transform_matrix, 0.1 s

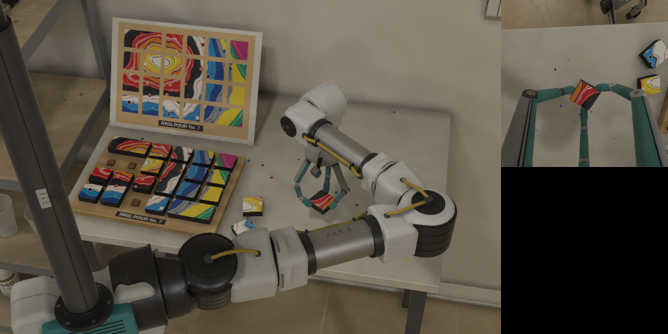R 402 -538 72, 0 0 -100, 87 49 0, 48, tips 0 -28 199, 29 15 199, -28 15 199. Base. Camera -718 -135 1356, 70 -15 -70, -26 -96 -6
matrix: -0.489 0.872 0.002 0.402 0.872 0.489 -0.002 -0.538 -0.003 0.001 -1.000 0.072; gripper: 0.048; thumb: 0.000 -0.028 0.199; index: 0.029 0.015 0.199; middle: -0.028 0.015 0.199
base: 0.000 0.000 0.000

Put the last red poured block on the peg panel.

matrix: -0.529 0.849 0.001 0.444 0.849 0.529 -0.002 -0.481 -0.002 0.000 -1.000 0.083; gripper: 0.034; thumb: 0.000 -0.024 0.198; index: 0.018 0.012 0.197; middle: -0.017 0.011 0.197
